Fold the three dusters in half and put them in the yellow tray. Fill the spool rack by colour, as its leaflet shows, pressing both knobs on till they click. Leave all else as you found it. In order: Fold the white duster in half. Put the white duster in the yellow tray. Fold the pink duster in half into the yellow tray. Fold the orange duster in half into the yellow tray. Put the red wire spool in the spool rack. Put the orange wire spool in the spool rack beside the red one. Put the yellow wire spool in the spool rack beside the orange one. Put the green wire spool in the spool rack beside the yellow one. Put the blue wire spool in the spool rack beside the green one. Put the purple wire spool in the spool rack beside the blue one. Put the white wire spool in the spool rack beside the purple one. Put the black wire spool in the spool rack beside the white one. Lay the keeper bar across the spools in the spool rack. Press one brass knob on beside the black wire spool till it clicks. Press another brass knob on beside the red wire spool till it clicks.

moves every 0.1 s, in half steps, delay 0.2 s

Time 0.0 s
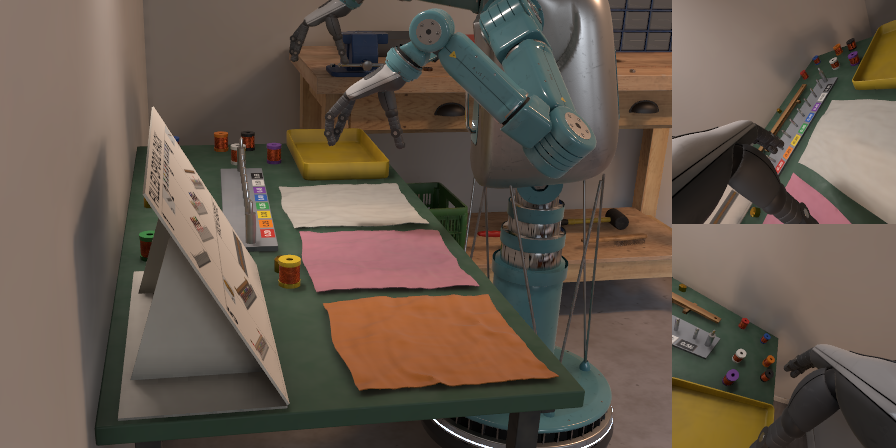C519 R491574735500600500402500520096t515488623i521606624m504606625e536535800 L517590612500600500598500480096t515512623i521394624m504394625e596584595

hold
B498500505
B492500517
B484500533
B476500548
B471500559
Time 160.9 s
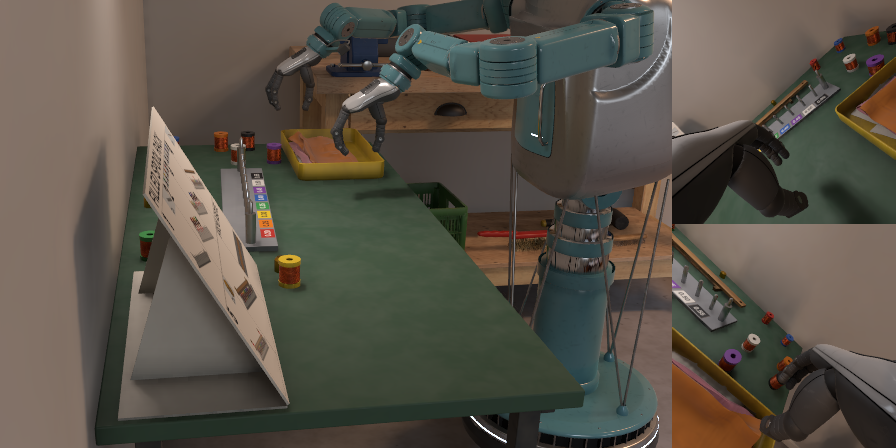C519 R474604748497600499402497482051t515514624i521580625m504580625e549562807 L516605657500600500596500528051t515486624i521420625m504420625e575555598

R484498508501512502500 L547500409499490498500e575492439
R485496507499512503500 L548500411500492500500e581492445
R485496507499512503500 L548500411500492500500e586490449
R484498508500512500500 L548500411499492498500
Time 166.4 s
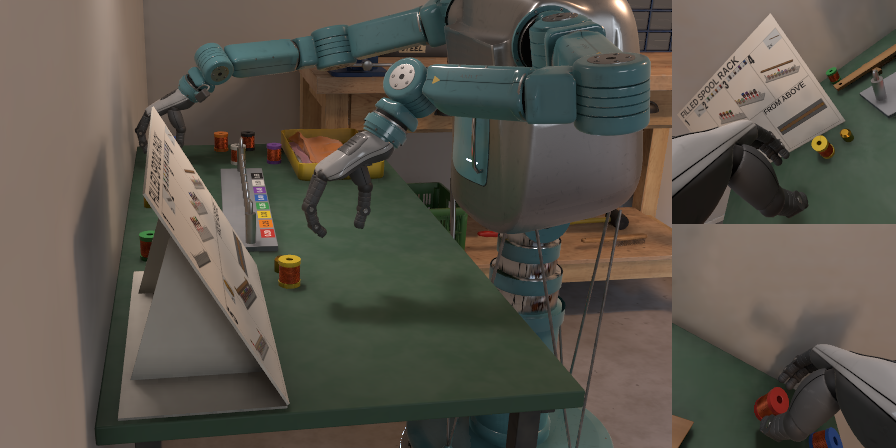C519 R407621699493600501401493510051t515514624i521580625m504580625e499568731 L507604544500600500589500546051t515486624i521420625m504420625e591548516

hold
R500500500
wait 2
Rt500507500i500495500m500495500
hold
Ri500495500m500495500
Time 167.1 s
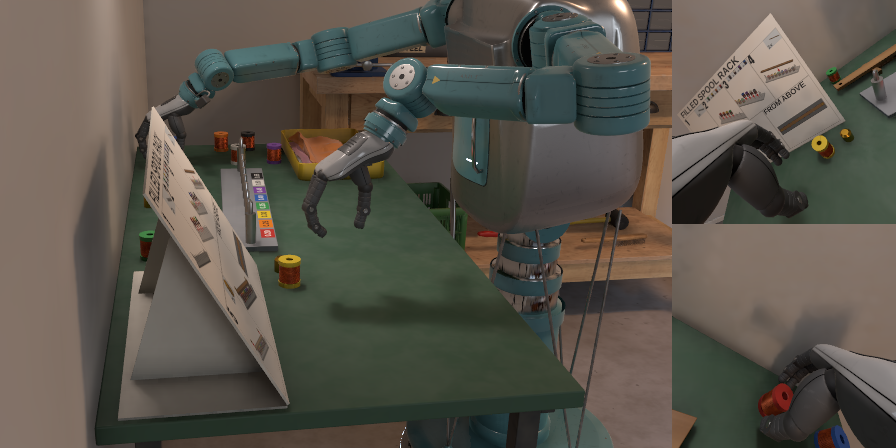C519 R407624700493600501401493510051t515514624i521580625m504580625e499569731 L507604544500600500589500546051t515486624i521420625m504420625e591548516

Rt500504500i500495500m500495500
Rt500504500i500495500m500495500
Ri500495500m500495500
Rt500504500i500495500m500495500
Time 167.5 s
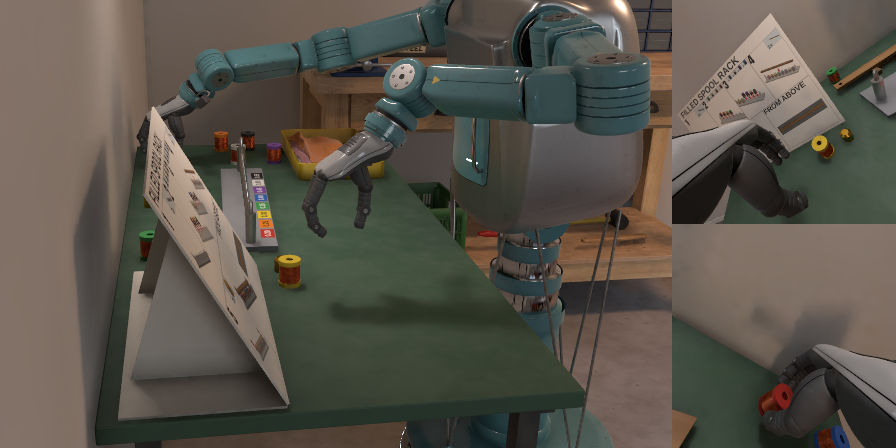C519 R407624699493600501401493510038t515521624i521574625m504574625e499569731 L507604544500600500589500546051t515486624i521420625m504420625e591548516

Rt500504500i500495500m500500501
Rt500504500i500495500m500501500
Rt500502499i500499499m500498499
Rt500506499i500496499m500496499
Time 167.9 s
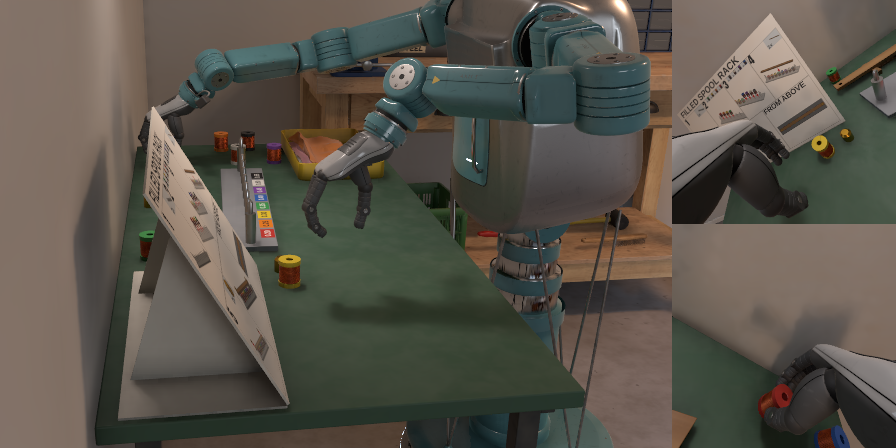C519 R407624700493600501401493510029t515525625i521568626m504570626e499569731 L507604544500600500589500546051t515486624i521420625m504420625e591548516

Rt500507498
hold
Rt501507498i499496499
Rt501508498i499495498m500497499
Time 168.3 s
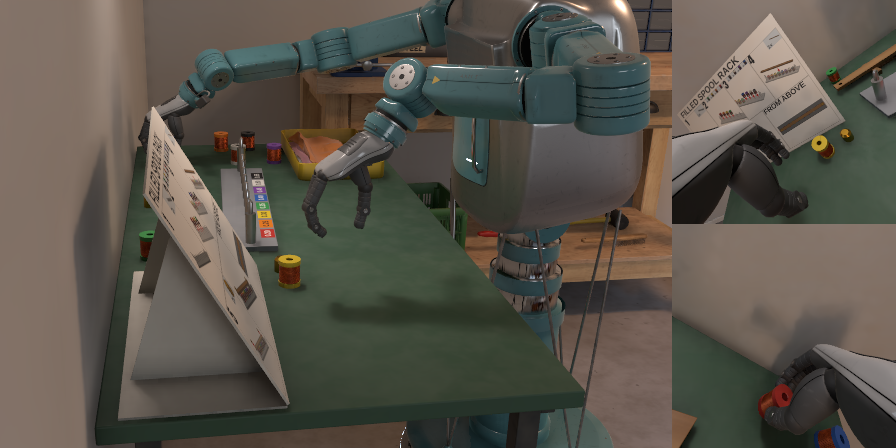C519 R407624699493600501401493510027t515526624i521567625m504569625e499569731 L507604544500600500589500546051t515486624i521420625m504420625e591548516

hold
Rt500509498i500494499
Rm500497499
hold
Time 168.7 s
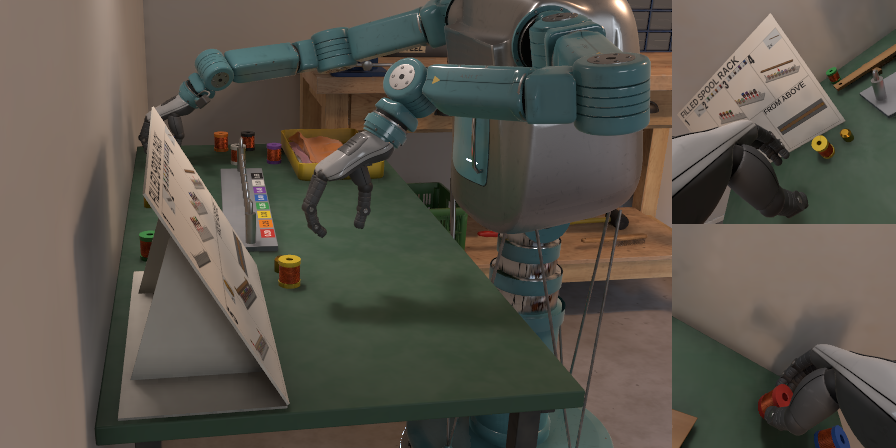C519 R407624699493600501401493510027t516526624i521567625m504569625e499569731 L507604544500600500589500546051t515486624i521420625m504420625e591548516

R500498500
R503482501
R504462500
R508440497498500501500e499472522
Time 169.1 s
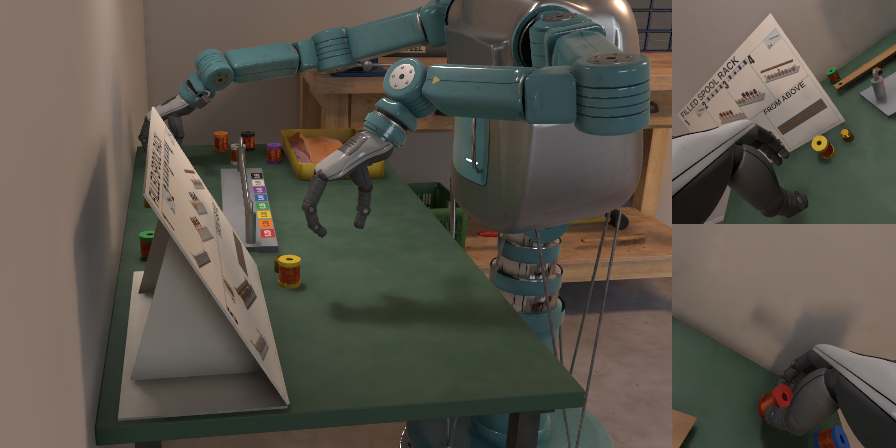C519 R407623699493600501401493510027t515526624i521567625m504569625e499569731 L506604544500600500589500546051t515486624i521420625m504420625e591548516

R514426492e499468524
R528430466500494500500t501511498i500493498m500496499e501474521
R542448439500486500500t501512498e500486512
R551468419500482500500t501513497i499492498m501495499e499496503
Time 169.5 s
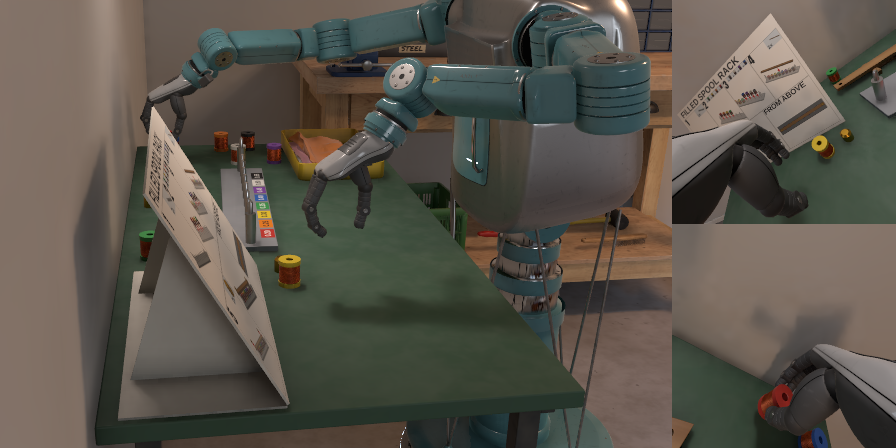C519 R410611698493600501401493510027t515526624i521567625m504569625e499565735 L507604544500600500589500546051t515486624i521420625m504420625e591548516

R554486412502480499500e497502492
R554494408502480499500e494506483
R554494408499482498500i500492498e494504478
R555496407499482498500e492504472
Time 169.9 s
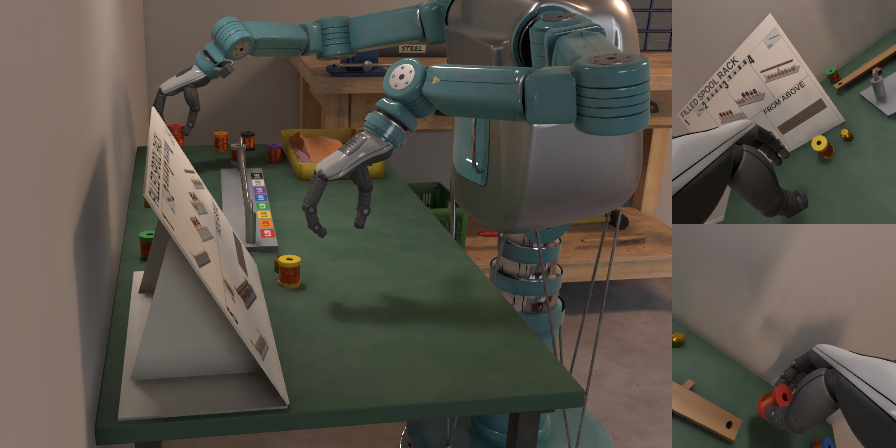C519 R420605681492600501400492496026t515526624i521567625m504569626e499563736 L506604544500600500589500546051t515486624i521420625m504420625e591549516

R554494408500480500500
R553494406500480500500
R554494408500480500500
R554494408500480500500
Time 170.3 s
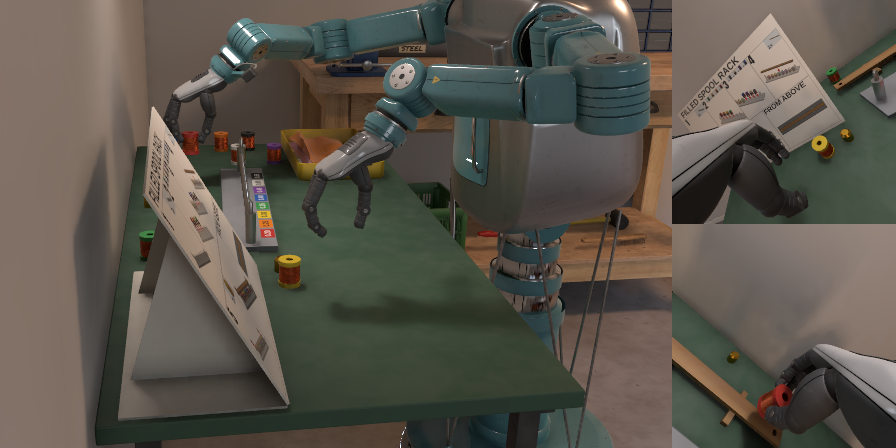C519 R431604662492600499402492483026t515526624i521567625m504569626e498564730 L507604544500600500589500546051t515486624i521420625m504420625e591548516

R554494408499482498500e491500451
R554494408499482498500e492496449
R554494408500480500500e494498445
R554492408500480500500e496500441
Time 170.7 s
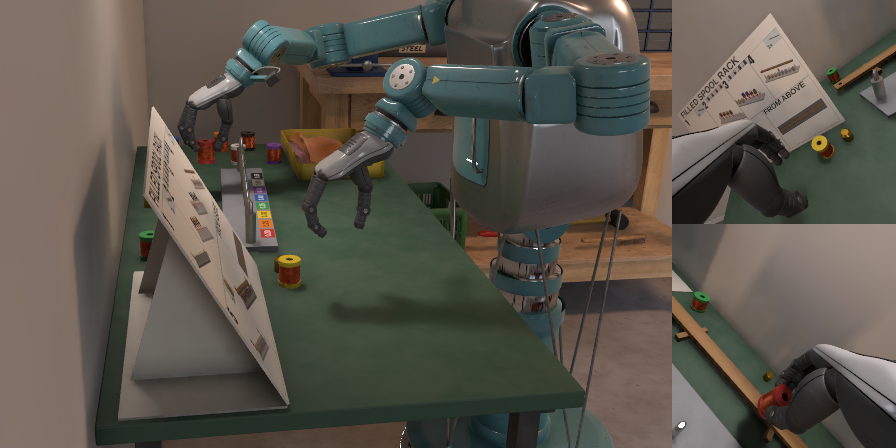C519 R443603642493600498405493469026t515526624i521567625m505569626e496565721 L507604544500600500589500546051t515486624i521420625m504420625e591548516

R554492408500482500500e499498437
R554494408500482500500e500496436
R554494408498480501500e504496434
R555494410498480501500e507496432
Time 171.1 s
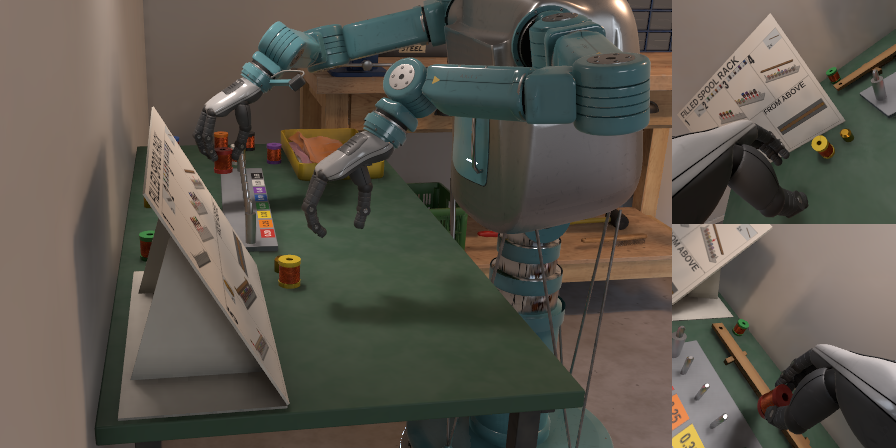C519 R454601623493600498410493457026t515526624i521567625m505569626e495565708 L506604544500600500589500546051t515486624i521420625m504420625e591548516

R551496412500482500500e512496432
R543506422500486500500e514500435
R530516434500490500500e514502447
R517522454e510496463
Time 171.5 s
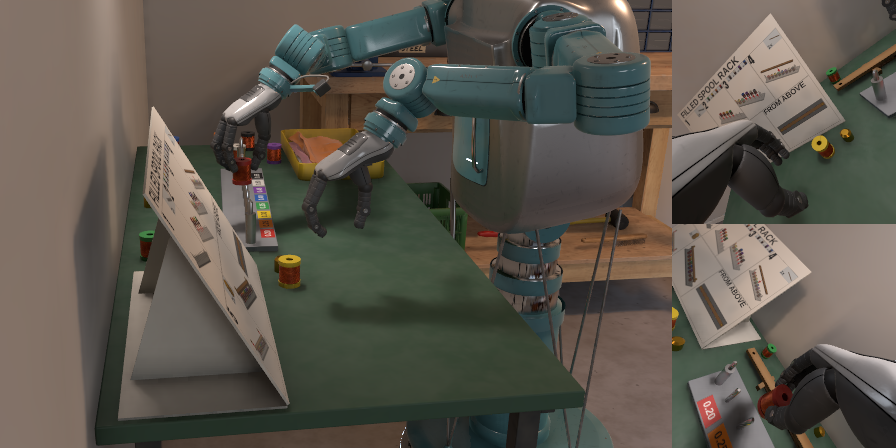C519 R465601604494600497417493445026t515526624i521567625m505569626e496564694 L507604544500600500589500546051t515486624i521420625m504420625e591548516

R508522471e506490475
R503514486e503492489
Re501496497
hold
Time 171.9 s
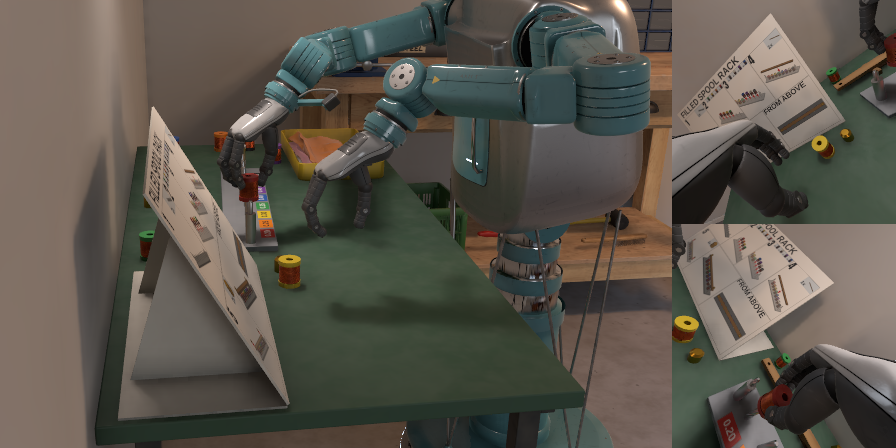C519 R468605595494600497419493442026t515526624i521567625m505569626e498563685 L506604544500600500589500546051t515486624i521420625m504420625e591548516

hold
hold
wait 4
R499506503e498496504
R499510503e498492504
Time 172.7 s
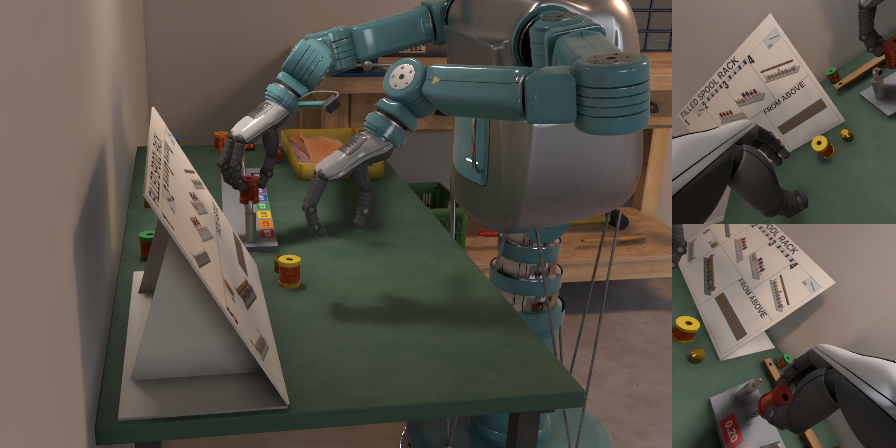C519 R468606595494600496419493442026t515526624i521567625m505569626e499563684 L507604544500600500589500546051t515486624i521420625m504420625e591548516

R500510500e497490502
R500510500e498494501
R500512500t502512497m500495498
R500510500
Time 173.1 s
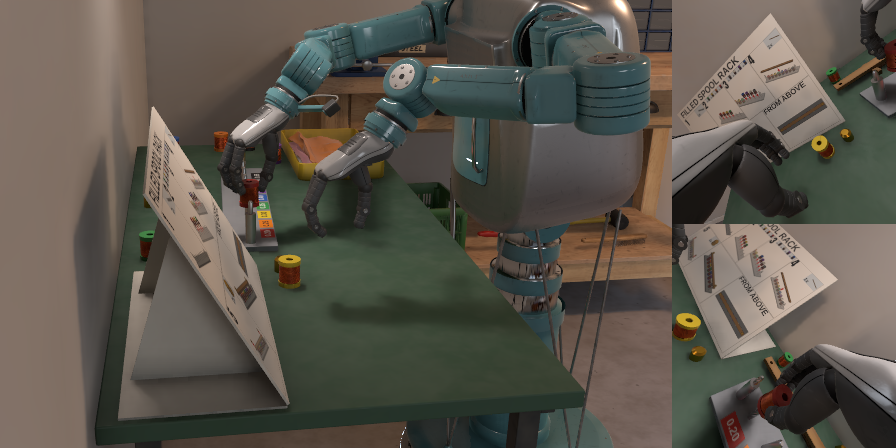C519 R468608595493600496419493442026t515526624i521567625m505569626e498561685 L507604544500600500589500546051t515486624i521420625m504420625e591548516

R502510499
R500510500
R500510500
R500510500
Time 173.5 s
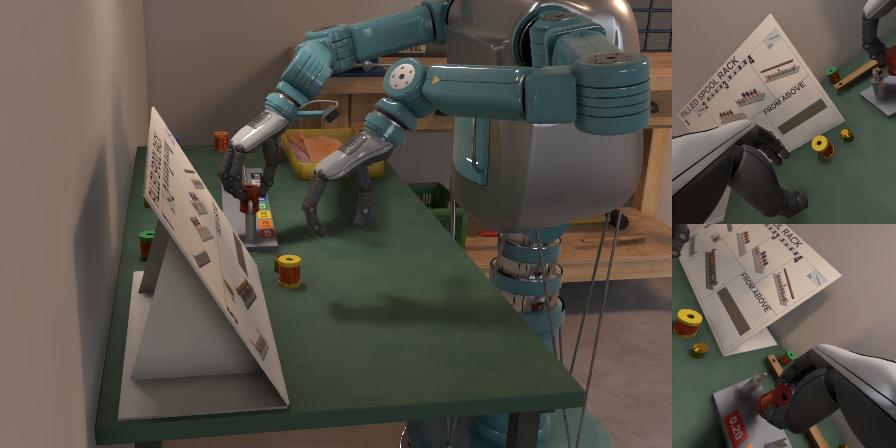C519 R468610595494600496419493442026t516526624i521567625m504568625e498562685 L507604544500600500589500546051t515486624i521420625m504420625e591548516

R500510500
R500512500
R500512500
R500512500
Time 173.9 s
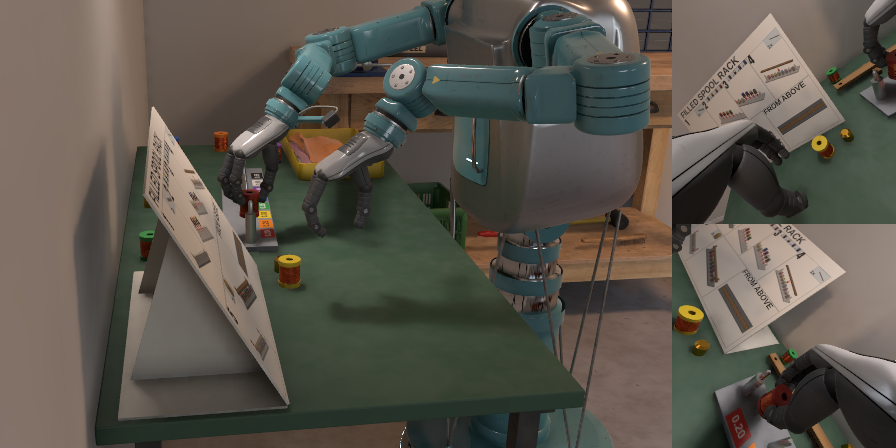C519 R468612595494600496419493442026t516526624i521567625m504568625e499563685 L507604544500600500589500546051t515486624i521420625m504420625e591548516

R500510500
R500510500
R500510500
R500510500
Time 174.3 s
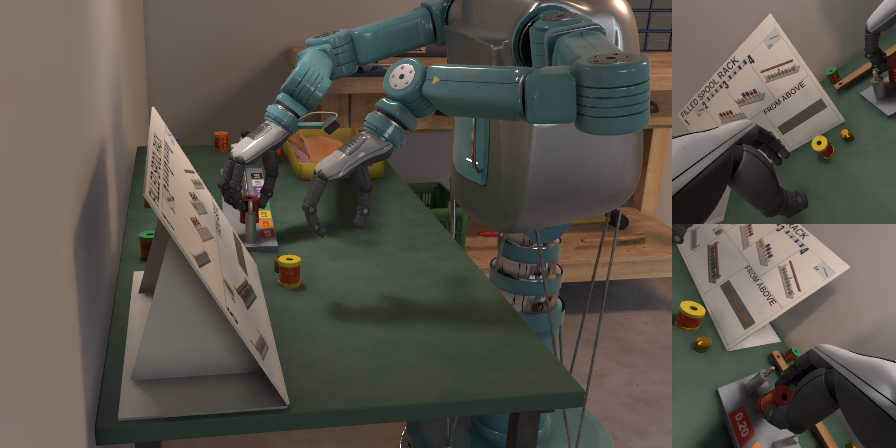C519 R468615595494600496419493442026t516526624i521567625m504568625e499565685 L507604544500600500589500546051t515486624i521420625m504420625e591548516

R500510500
R500510500
R500510500
R500510500
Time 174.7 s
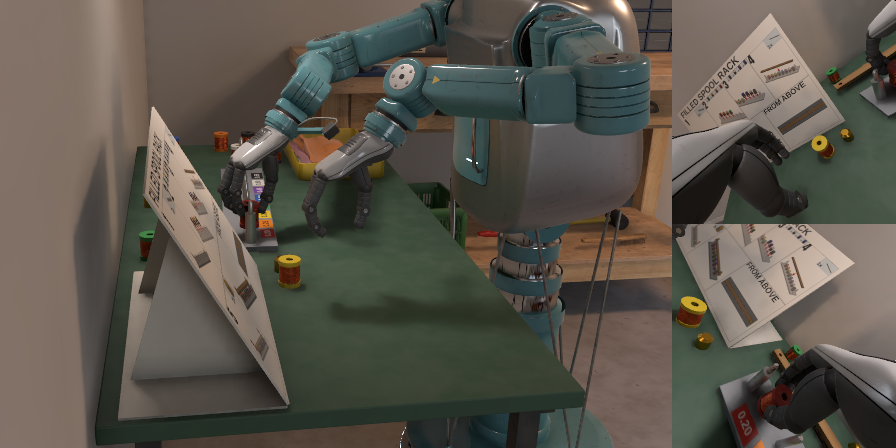C519 R468617595494600496419493442026t517526624i521567625m504568625e499566685 L507604544500600500589500546051t515486624i521420625m504420625e591548516

R500512500t500512497
R500512500
R500510500
R500508500
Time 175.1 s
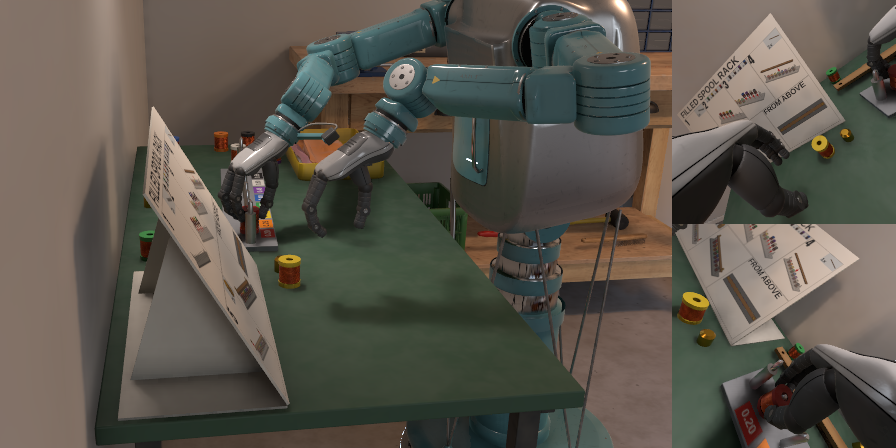C519 R468620595494600496419493442026t516526624i521567625m504568625e500567684 L507604544500600500589500546051t515486624i521420625m504420625e591548516

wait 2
Rt500509498i499494499m500496499
Rt500503500i500498500m500499500
Rt500499500i500501500m500501500
Rt500499500i500501500m500501500
Rt500498500i500502500m500502500
Rt500498500i500502500m500503500
